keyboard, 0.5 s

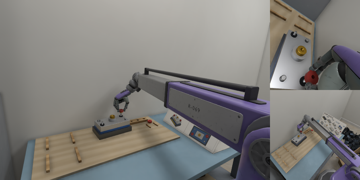R -78 343 911, 1 100 1, -98 1 -17, 23, tips 15 26 122, 24 64 123, 6 64 123, -8 28 64, -17 31 57. Base. Camera 473, 1 23 97, 100 -4 0

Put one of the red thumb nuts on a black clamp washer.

> f11 s1 x15
